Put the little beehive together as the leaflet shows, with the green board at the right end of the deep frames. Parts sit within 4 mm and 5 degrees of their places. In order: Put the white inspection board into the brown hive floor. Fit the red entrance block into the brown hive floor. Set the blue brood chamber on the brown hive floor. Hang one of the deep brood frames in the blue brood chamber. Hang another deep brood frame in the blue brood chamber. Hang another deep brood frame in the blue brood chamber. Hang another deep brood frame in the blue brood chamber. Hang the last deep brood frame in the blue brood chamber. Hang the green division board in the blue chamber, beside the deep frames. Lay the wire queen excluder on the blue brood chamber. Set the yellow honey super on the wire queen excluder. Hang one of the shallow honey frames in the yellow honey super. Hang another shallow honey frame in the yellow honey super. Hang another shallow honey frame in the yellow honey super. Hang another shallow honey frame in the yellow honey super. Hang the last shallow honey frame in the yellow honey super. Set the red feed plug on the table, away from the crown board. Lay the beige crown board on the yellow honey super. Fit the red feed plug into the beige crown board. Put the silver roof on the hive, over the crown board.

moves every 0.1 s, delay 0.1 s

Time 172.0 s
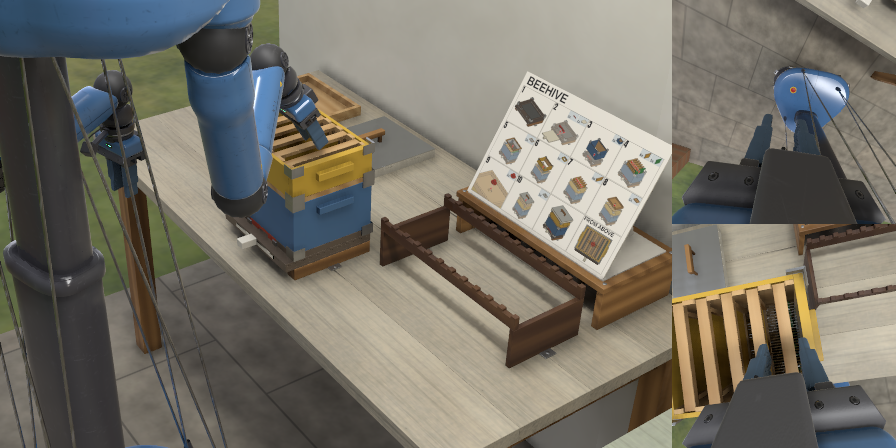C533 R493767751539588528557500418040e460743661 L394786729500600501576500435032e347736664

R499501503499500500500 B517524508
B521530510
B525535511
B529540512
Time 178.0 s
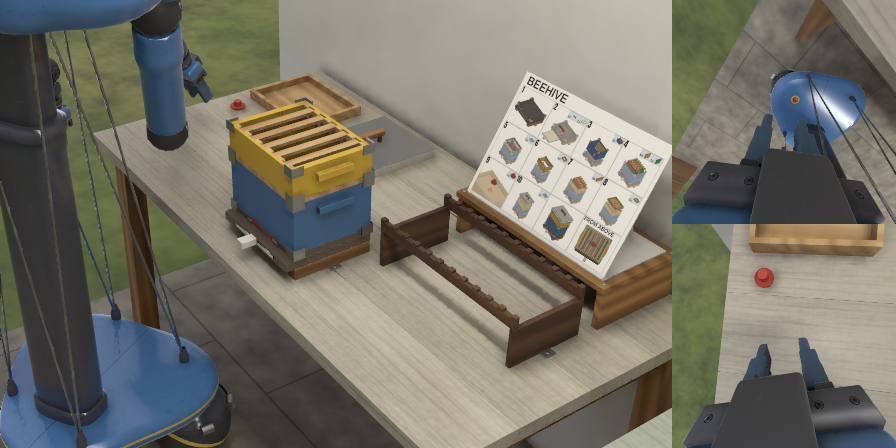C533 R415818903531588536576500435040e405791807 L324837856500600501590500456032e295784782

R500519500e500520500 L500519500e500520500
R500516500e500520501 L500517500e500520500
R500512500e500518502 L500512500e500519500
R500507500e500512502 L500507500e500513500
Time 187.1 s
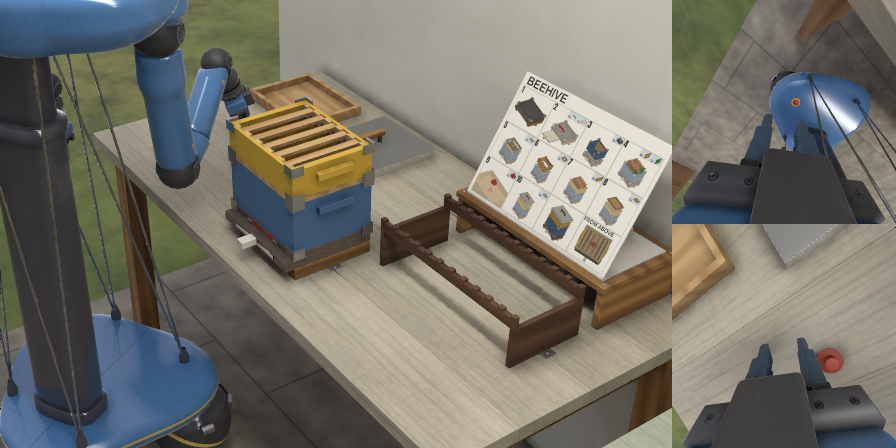C533 R449827872530594518520513403036e413807792 L324846856500600501590500456032e295796782

R506499525501515508500
R506499525502515509500
R507499525502515509500
R506499526502515509500
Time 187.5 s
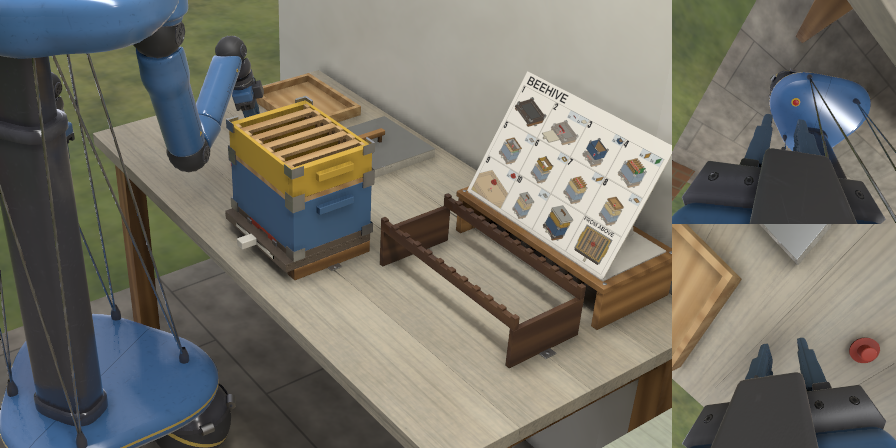C533 R452827884521597514495516401036e418803806 L324846856500600501590500456032e295796782

R506499526502515509500
R506500526502515509500
R506500526502515509500
R506499526502515509500
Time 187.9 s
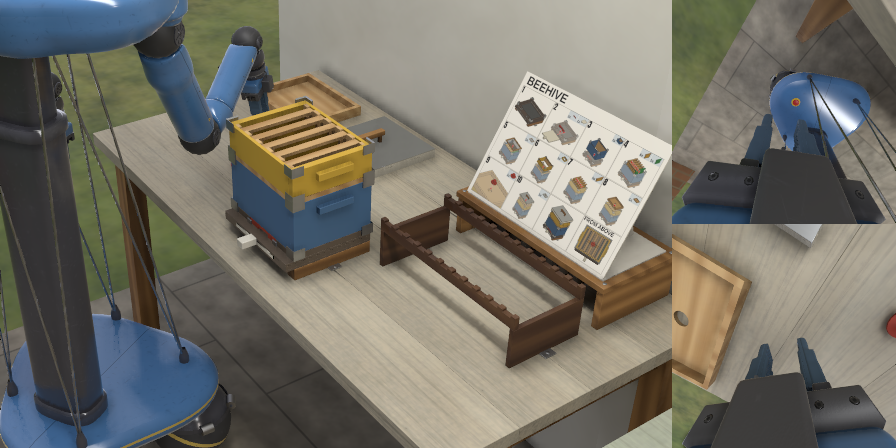C533 R455827895511599513470516406036e423798817 L324846856500600501590500456032e295796782

R506498526502515508500
R506498526502515508500
R506499526502516509500
R506499526502516509500
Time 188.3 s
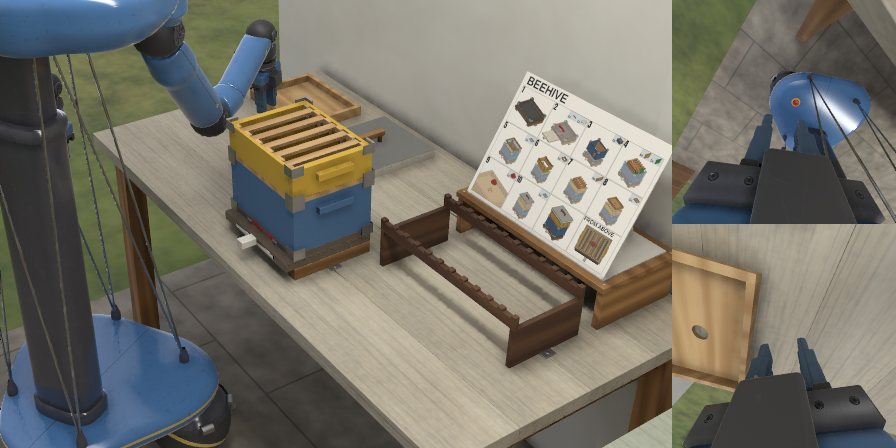C533 R458826907501599514447513416036e429791827 L324846856500600501590500456032e295796782

R506498526502515509500
R506498527502515509500
R507498526502515508500
R506499522502513507500
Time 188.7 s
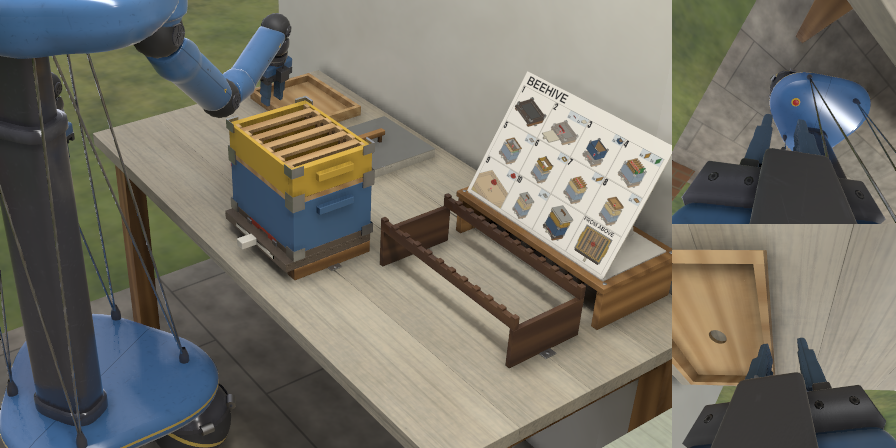C533 R461826918491598518427506431036e434782836 L324846856500600501590500456032e295796782

R504499518502510506500
R502499510
hold
hold
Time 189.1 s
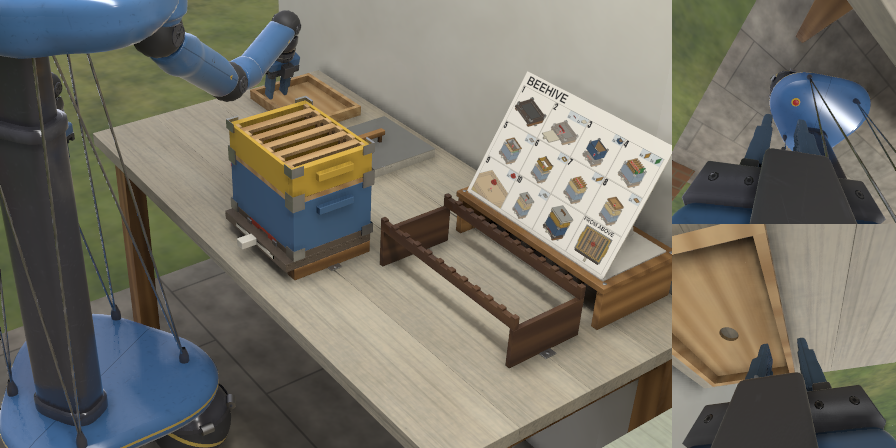C533 R463826926486597521418500443036e438776841 L324846856500600501590500456032e295796782

R500499500500500500500
hold
R500507500
R500521500
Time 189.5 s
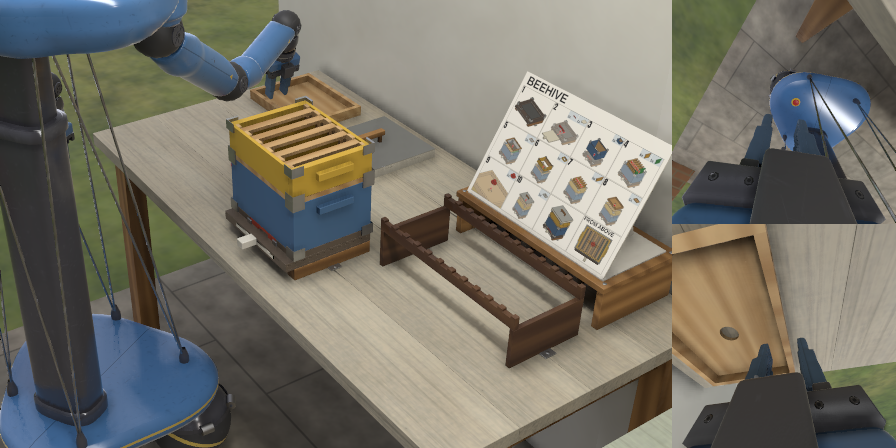C533 R463826926486597521418500443036e438776841 L324846856500600501590500456032e295796782

R499529500
R500528501
R500520500
R500508500
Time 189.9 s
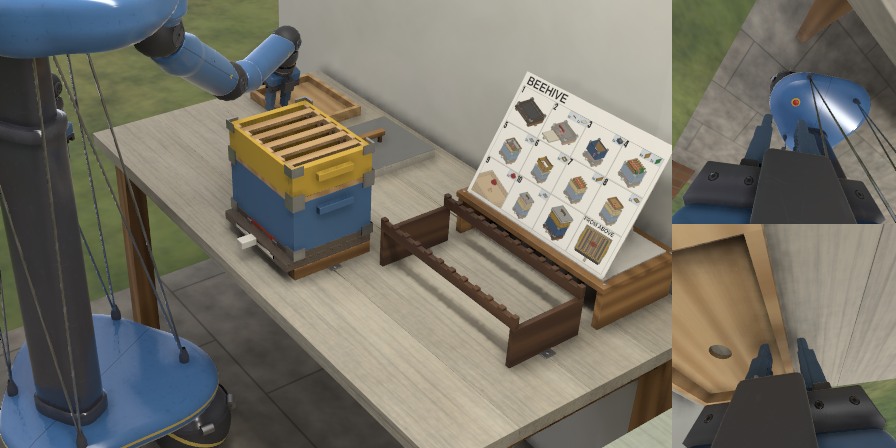C533 R463838926485597521418500443036e438776841 L324846856500600501590500456032e295796782

hold
hold
R500500499500500500464
hold
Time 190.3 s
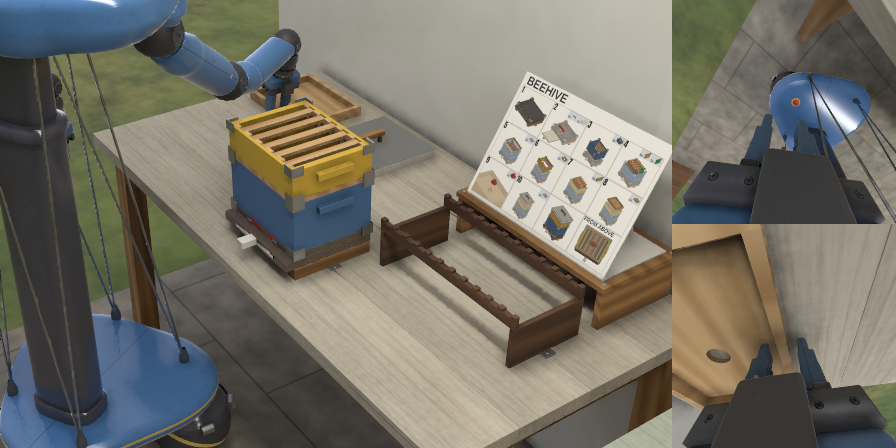C533 R463839926486597521418500443036e438776841 L324846856500600501590500456032e295796782

R500500500
hold
hold
hold
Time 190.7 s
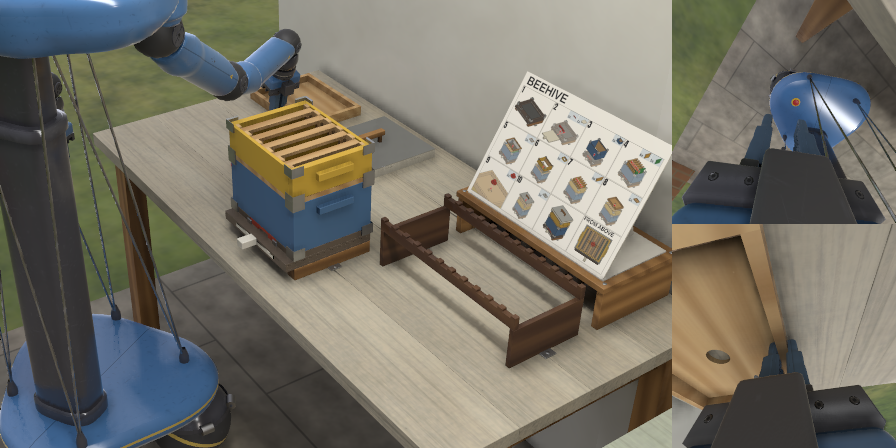C533 R463839926486597521418500443012e438776841 L324846856500600501590500456032e295796782

hold
hold
R496499496
R488500489
R483500483
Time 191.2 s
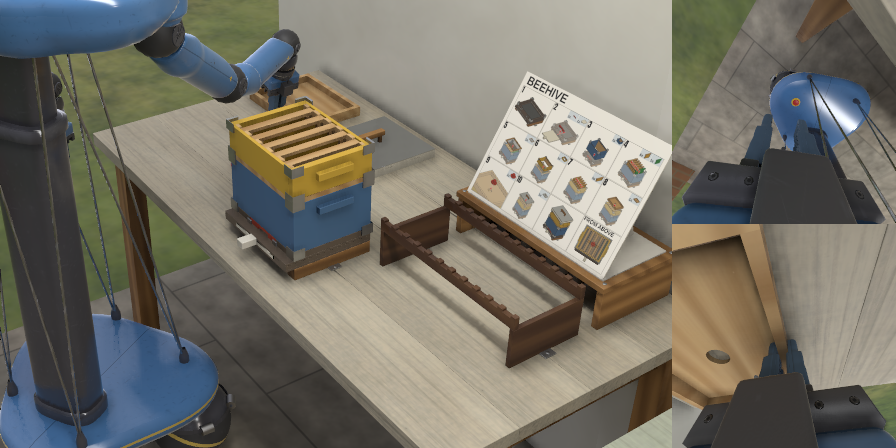C533 R462839925486597521418500443012e438777840 L324846856500600501590500456032e295796782

R481500480
R480499479
R480500480
R481500481
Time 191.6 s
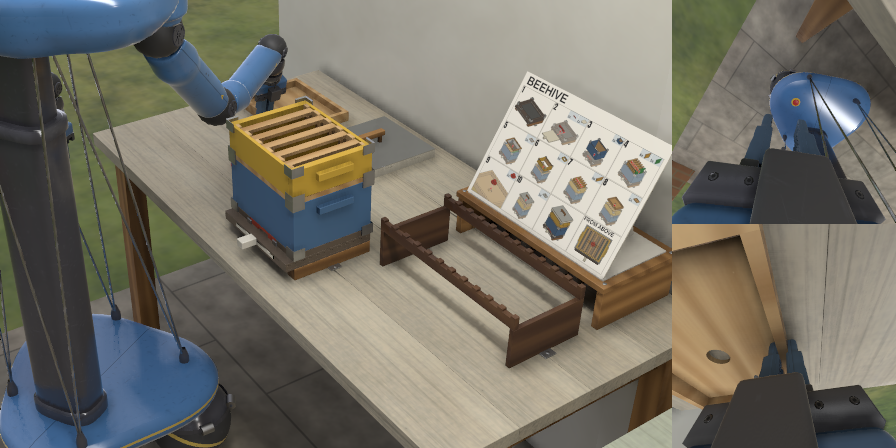C533 R453839916486597521418500443012e432787831 L324846856500600501590500456032e295796782

R481500481
R480500480
R480500480
R481500481
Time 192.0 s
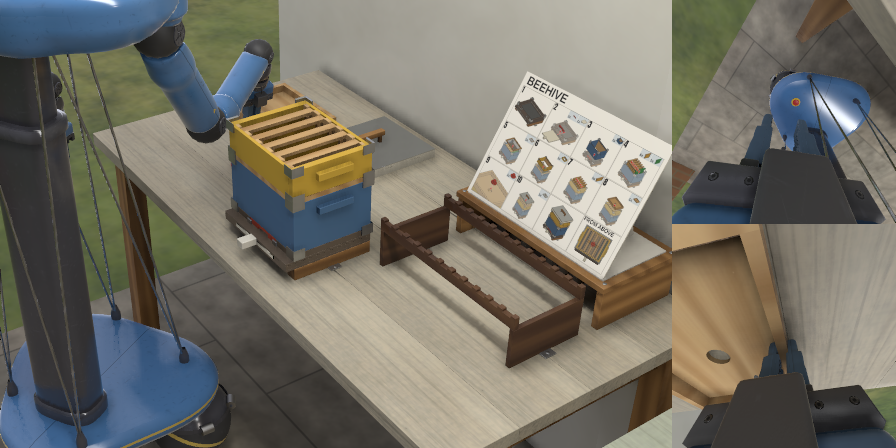C533 R444839908486597521418500443012e426795823 L324846856500600501590500456032e295796782

R482500481
R486500485
hold
hold
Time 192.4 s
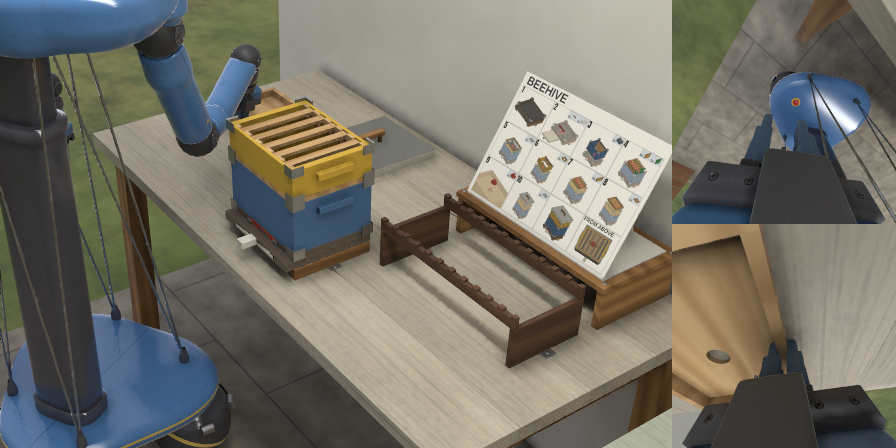C533 R437839901486597521418500443012e421799815 L324846856500600501590500456032e295796782

R500500500
hold
R500500500500500500516
hold
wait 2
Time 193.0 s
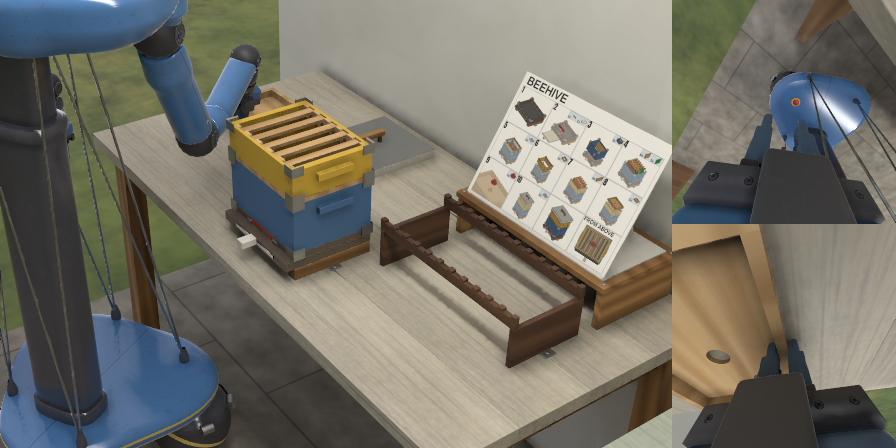C533 R437839901486597521418500443023e421799815 L324846856500600501590500456032e295796782

hold
hold
R500492500 L506498504501501499504
R500478500 L517494513503502498500
R503472499500497498508 L528490522505503497500
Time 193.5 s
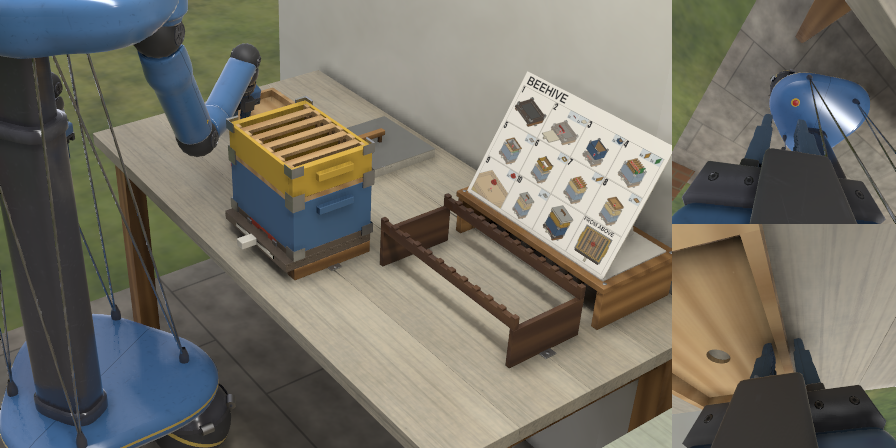C533 R437838901486597521418500443028e421799815 L325846857501600501590500456032e295796783

R508476497499490496500 L536488528506505496500
R512484496498485494500 L540487531506505495500
R515493495499484493500 L542488533507505494500
R515499495499483492500 L543490533507506494500
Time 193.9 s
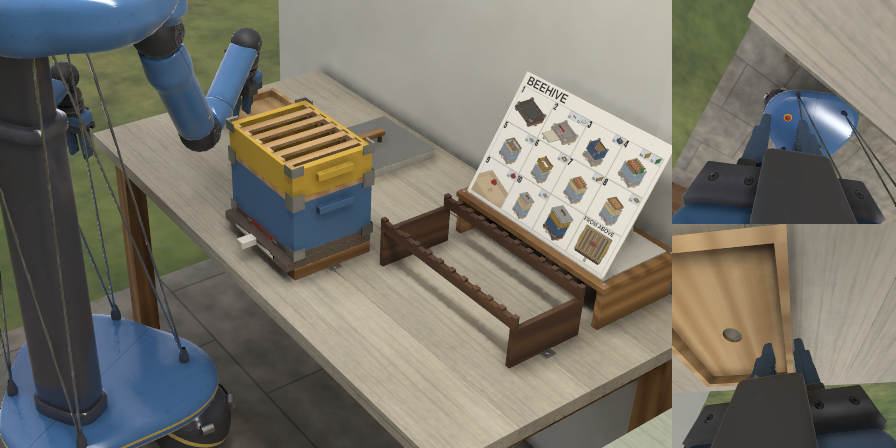C533 R440828900489598519426504433028e423798818 L340841868507599509587499450036e295802797

R515500495498483492500 L543491532507506495500
R515499495498483492500 L542492532506505495500
R515499495499483493500 L542493532505505496500
R515499495499483493500 L542493532504506497500
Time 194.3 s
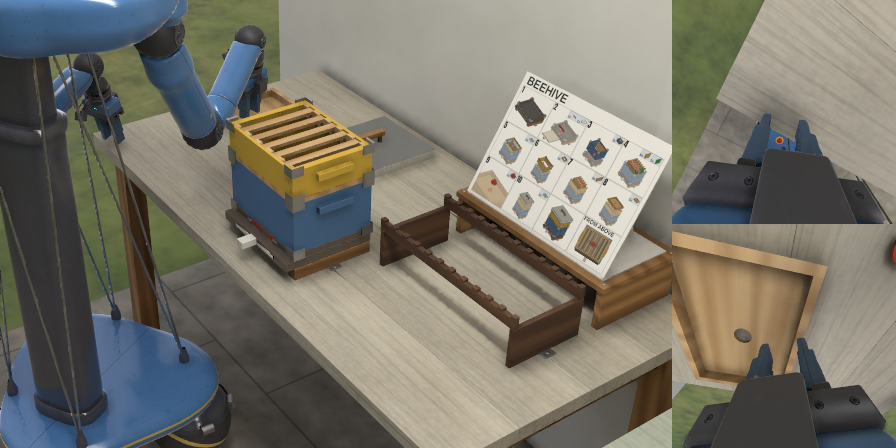C533 R447827898496599514447510416036e424797819 L359837882515597518582498443036e303807813

R515499495499483492500 L542493532503506497500
R514499495499483492500 L542493532503505497500
R514500495498484492500 L542493531504505498500
R515499496498484492500 L541493531504505498500
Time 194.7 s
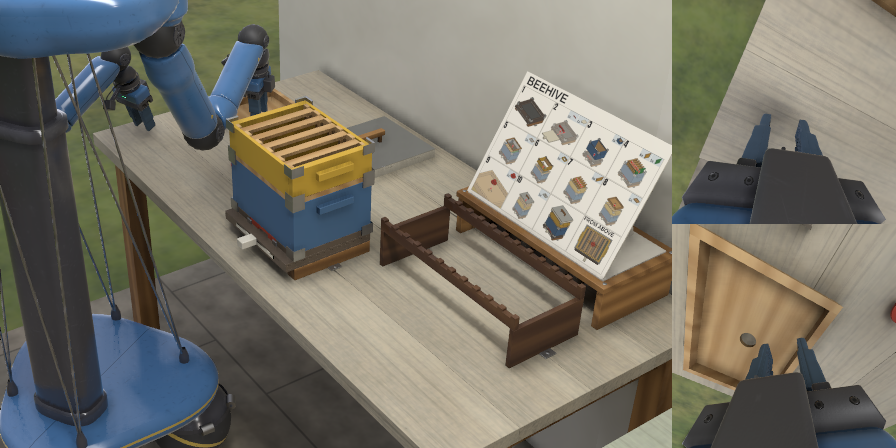C533 R454827895504599513472513405036e425797818 L378834896521595521577497436036e316808829

R515499496499483493500 L542493532503506497500
R515499495499483493500 L542493532503506497500
R515499495499483492500 L541493531503505498500
R515499496499483492500 L541493531502505499500
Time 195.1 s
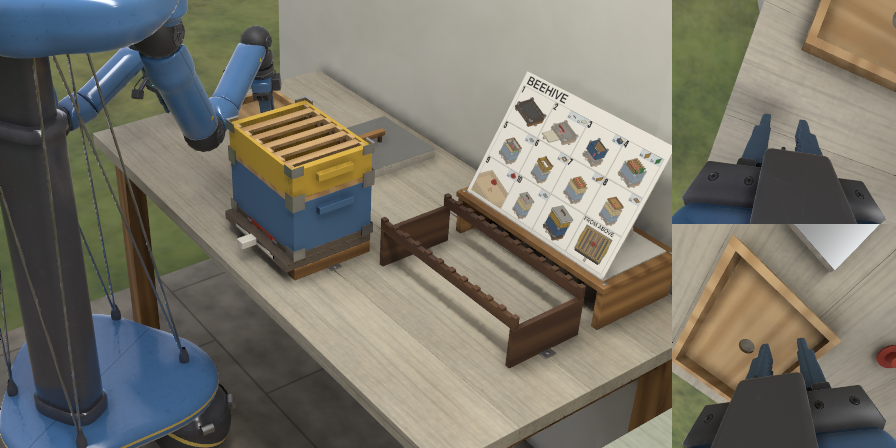C533 R460827893512599512499512401036e425798817 L397831910526594524571498430036e330805843

R515499496498483492500 L541493531502505499500
R514499496498483493500 L541493531501506500500
R515499496499483493500 L541493531500506501500
R515498496499484492500 L540493531500505501500
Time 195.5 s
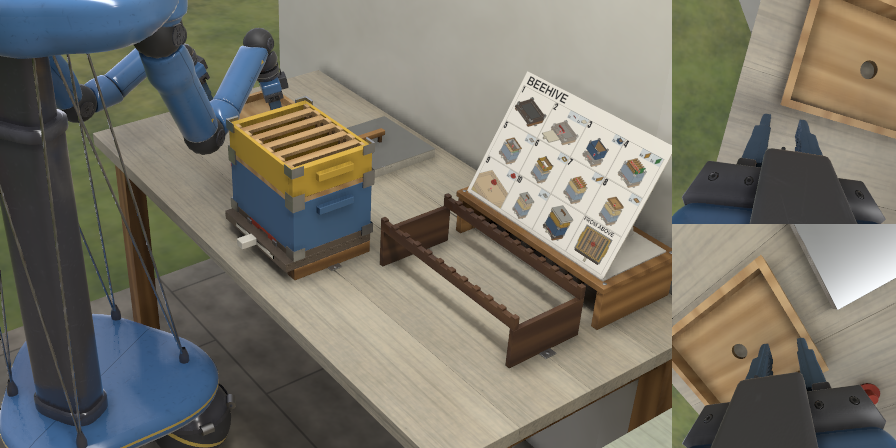C533 R467826892520597514526508404036e425798815 L416828923529593523565499424036e344796856

R514498496499483492500 L540494531500505501500
R513499496499484493500 L537494528500505501500
R511499497499487494500 L531495523500504501500
R508499498499492496500 L521497515500503501500
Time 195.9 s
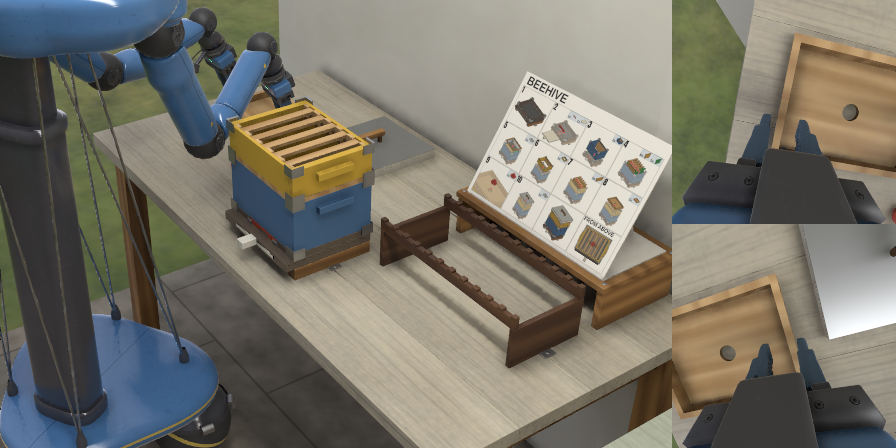C533 R473826890526595518550503414036e425800812 L434826936528594521559500419036e360780870

R503499499500496498500 L509498507
hold
hold
hold
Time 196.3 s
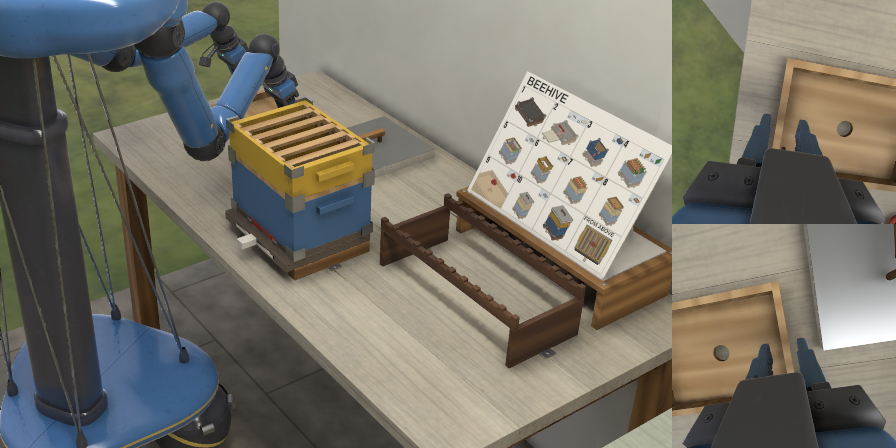C533 R475826889528594520557500418036e426800811 L440825940528594520557501418036e365772874

hold
hold
R500500499 L500500499
hold
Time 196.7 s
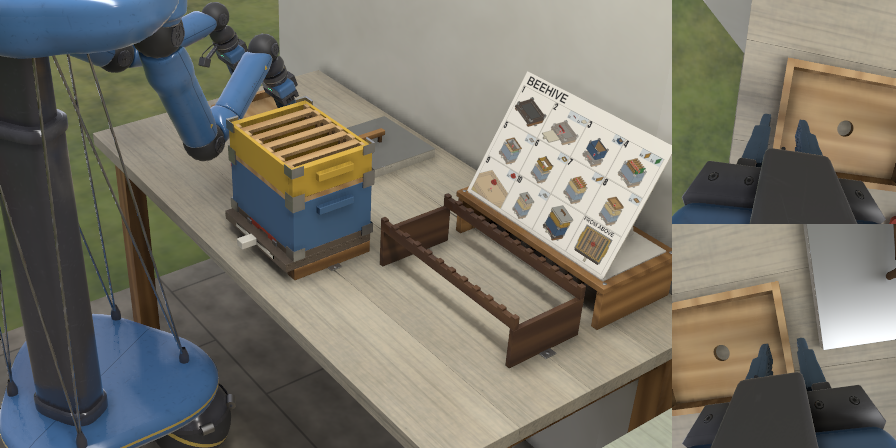C533 R475826889528594520557500418036e425800811 L440825940528594520557501418036e365773874

hold
hold
R500513500 L499514501
R501526500 L498528502
R501530500 L498531502
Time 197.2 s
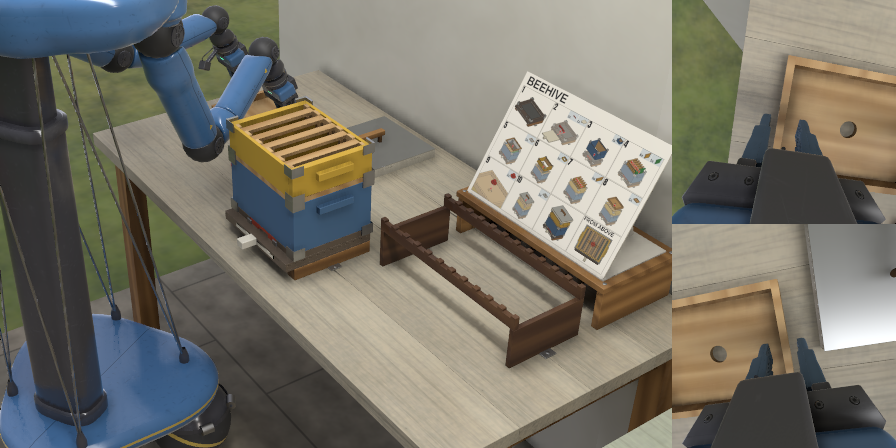C533 R475830889528594520557500418036e425801810 L439829940528594520557501418036e365773874

R500525501 L500526501
R499515500 L500515500
hold
hold
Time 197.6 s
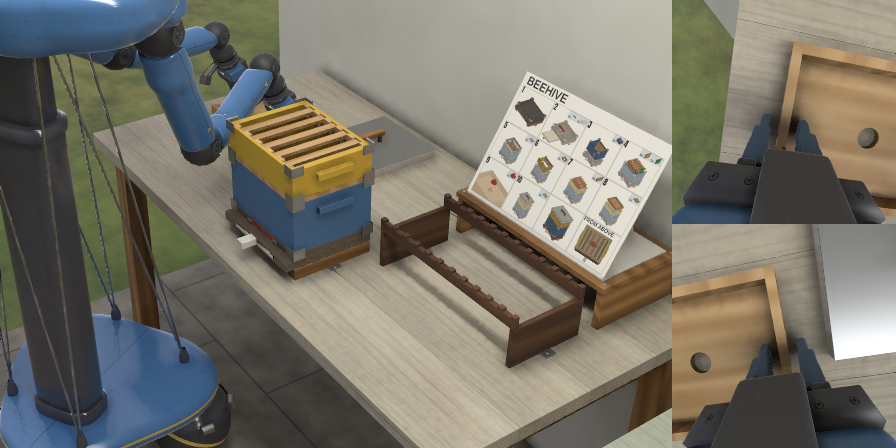C533 R475839889528594520557500418036e424802808 L439839941528594520557500418036e365771875

R500499500500500500464 L499500499500500500464
hold
L500500500
hold
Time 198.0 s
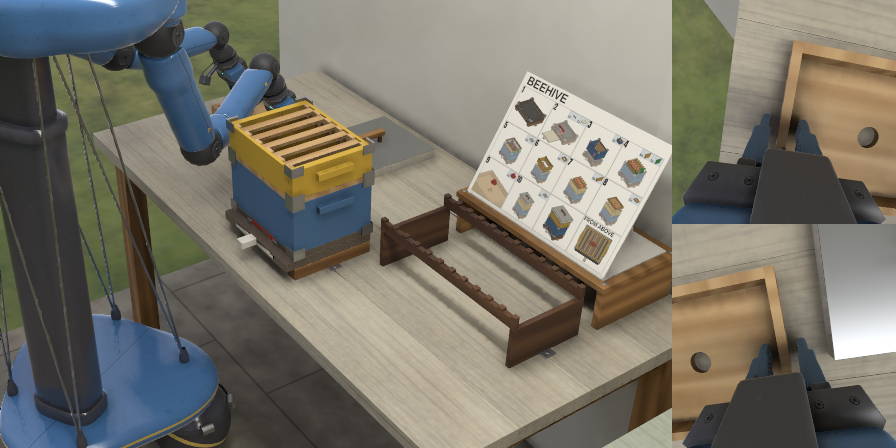C533 R475839889528594520557500418036e424802808 L439839941528594520557500418035e365772875

hold
hold
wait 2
R500498499 L500498500
R500489500 L500489500
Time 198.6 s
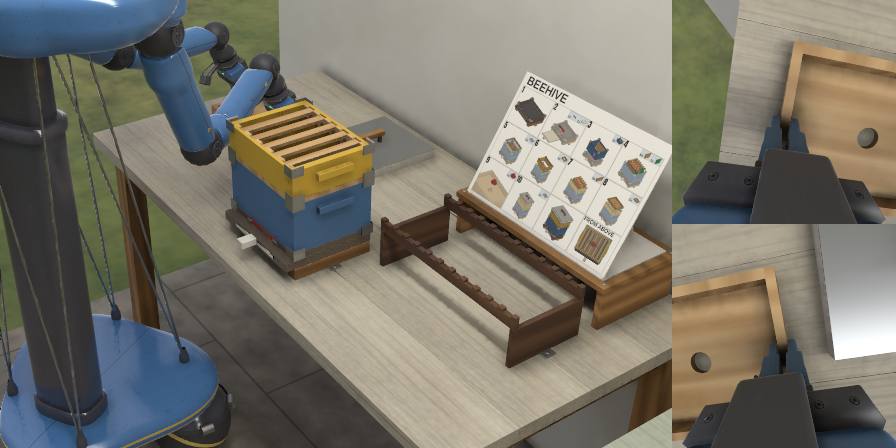C533 R475839889528594520557500418012e424802808 L439839941528594520557500418011e365772875

R501478500500499500500 L499478500501499500500
R503471503500496500500 L496471498501496500500
R507469505500492500500 L494470495500492500500
R510472508500489500500 L492473493500489500500
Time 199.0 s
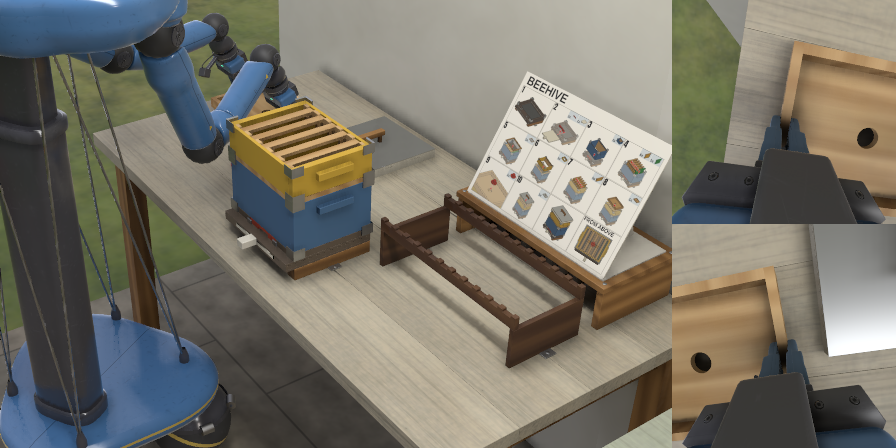C533 R476831890528594520559500419012e425801810 L438831940528594521559500419011e364774873

R512478510500487500500 L492479491501487500500
R513480510500486500500 L492481490501487500500
R513480510500487500500 L493481489501487500500
R512480510500487501500 L494480488501487500500
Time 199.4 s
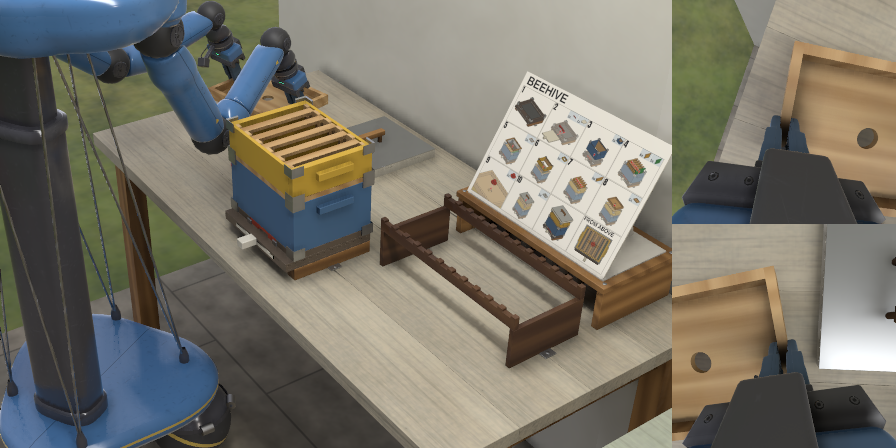C533 R481820894524594525573500432012e431797815 L435821937524594525573500432011e362779869

R512480510500487501500 L495481486501487500500
R512480510500487500500 L497481486501487500500
R512480510499487500500 L498481485501487500500
R512480510499487500500 L499480483500487500500
